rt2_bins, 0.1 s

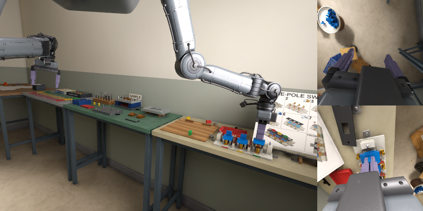R 104 -694 70, 0 0 -100, -82 57 0, 7. L 314 358 237, 10 20 -97, 38 -91 -15, 94. Base. Camera -573 -210 334, 98 -4 -21, -3 -100 5

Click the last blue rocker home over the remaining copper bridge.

0 128 128 126 128 128 128 255 128 128 128 128 128 128 0 128 128 128
